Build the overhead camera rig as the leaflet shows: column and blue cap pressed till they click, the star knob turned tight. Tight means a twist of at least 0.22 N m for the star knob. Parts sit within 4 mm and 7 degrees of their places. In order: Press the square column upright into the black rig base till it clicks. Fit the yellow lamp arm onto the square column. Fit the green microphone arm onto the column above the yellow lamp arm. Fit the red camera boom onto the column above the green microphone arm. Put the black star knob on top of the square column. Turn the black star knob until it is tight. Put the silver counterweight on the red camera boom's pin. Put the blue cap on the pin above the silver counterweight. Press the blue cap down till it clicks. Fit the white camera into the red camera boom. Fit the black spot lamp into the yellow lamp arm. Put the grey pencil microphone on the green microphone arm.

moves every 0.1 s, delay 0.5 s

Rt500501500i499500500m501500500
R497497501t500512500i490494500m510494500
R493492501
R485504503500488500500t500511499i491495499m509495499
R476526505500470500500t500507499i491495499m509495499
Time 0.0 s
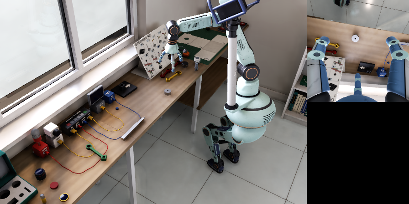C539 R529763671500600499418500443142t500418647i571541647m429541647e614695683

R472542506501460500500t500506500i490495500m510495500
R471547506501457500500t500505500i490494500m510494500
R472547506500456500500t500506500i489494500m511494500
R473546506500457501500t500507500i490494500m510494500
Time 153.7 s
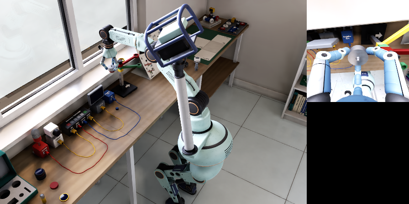C539 R430768668501600501593499536047t500469645i527517646m473516646e503714622

R500498500
R500487500i501500501m499500501
R501477496500498500500
R505476482500488500500
R508482466500476500500
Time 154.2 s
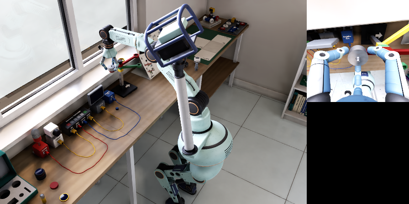C539 R430768668501600500593499536054t500466645i530518646m470518646e503714622

R511498455500468499500
R512515453499466499500
R511527455499464500500
R509534460499464500500
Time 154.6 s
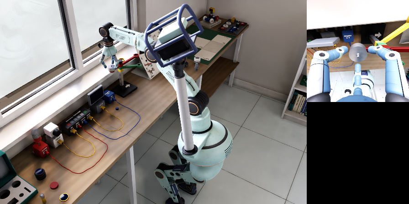C539 R430763668501600500593499537057t500464646i532519647m468519647e503714622

R508541467499464500500
R506546476499465500500
R504550485499465500500
R502553492500464500500
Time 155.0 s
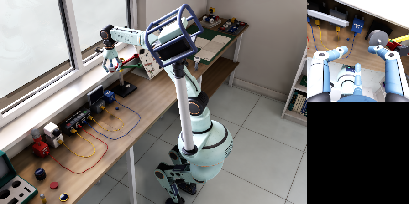C539 R434762650501600501568499573057t500464646i532519647m468518647e512702612

R500555496500464500500
R500552499499466500500
R500545500499470500500
R500535500500477500500
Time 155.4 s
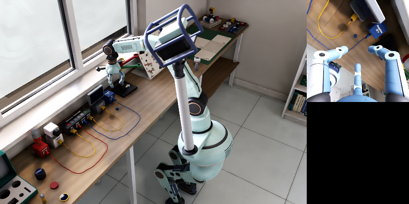C539 R438780635500600500520500598057t500464646i532519647m468518647e517697606

R500523500500484500500
R500514500500490500500
hold
R500501500
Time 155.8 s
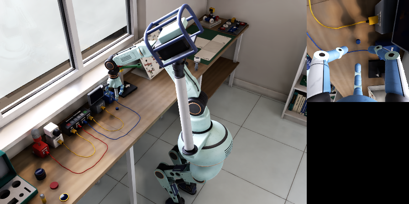C539 R438803633500600500467500594057t500464646i532519647m468518647e511701608

R500500500
hold
hold
R500505501500500501500t500504501i495497500m505497500
